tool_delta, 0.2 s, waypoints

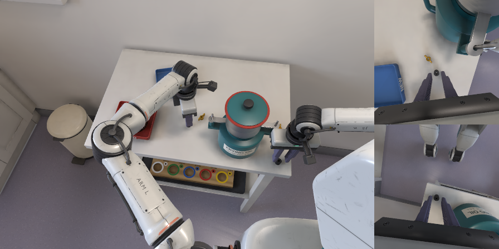R 281 844 337, 0 100 0, -100 0 7, 30. L -34 842 498, 0 100 0, 16 0 -99, 30. Base. Camera 890, -4 87 49, 100 5 0

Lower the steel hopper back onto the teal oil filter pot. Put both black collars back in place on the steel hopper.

R499500505500499500500 L500500506500500500500 B500500500
